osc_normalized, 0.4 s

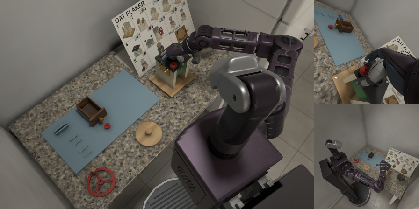R 492 -186 180, 2 4 -100, 73 68 4, 58, tips 13 4 104, 20 75 106, 5 75 105, -9 34 55, -19 34 49. Base. Camera -40 212 1001, 42 -26 -87, -52 -85 0

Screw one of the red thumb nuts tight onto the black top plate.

[0.049, 0.136, -0.001, -0.044, 0.021, 0.001, -0.22, 0.000, 0.000, 0.000, 0.000, 0.000, 0.000, 0.000, 0.000, 0.000, 0.000, 0.000, 0.000, 0.000, 0.000, 0.000, 0.000, 0.000, 0.000]
